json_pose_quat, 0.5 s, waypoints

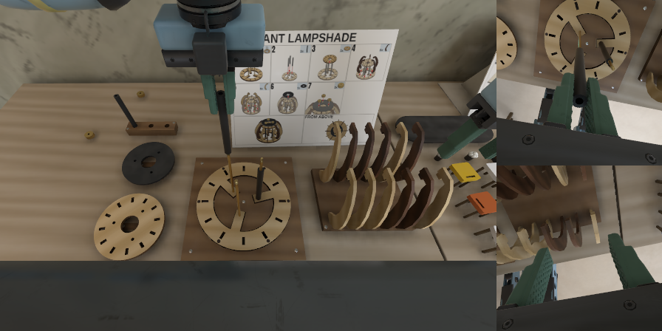R 391 -357 249, 0 1 -100, 0 -100 -1, 60. L 433 39 307, -1 0 -100, 1 -100 0, 13. Base. Head 0 57. Camera 179 0 530, 54 0 -84, 0 -100 0
{"right": {"position": [0.391, -0.357, 0.249], "rotation": [0.003, -1.000, 0.001, -0.001], "gripper": 0.060}, "left": {"position": [0.433, 0.039, 0.307], "rotation": [0.002, -1.000, -0.004, 0.005], "gripper": 0.013}, "base": [0.000, 0.000, 0.000], "head": [-0.001, 0.995]}

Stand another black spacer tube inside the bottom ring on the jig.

{"left": {"position": [0.433, 0.039, 0.294], "rotation": [0.002, -1.000, -0.004, 0.004], "gripper": 0.000}}
